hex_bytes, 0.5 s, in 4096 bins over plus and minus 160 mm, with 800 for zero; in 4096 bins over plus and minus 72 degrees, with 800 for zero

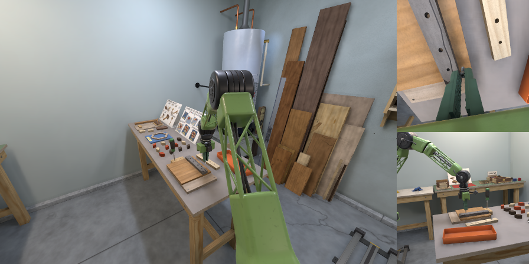R 48 581 897, 0 100 0, 84 0 55, 9. Base. Camera 670, 0 38 92, 100 0 0

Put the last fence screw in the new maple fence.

8B5C2496F800800800FFF800800800
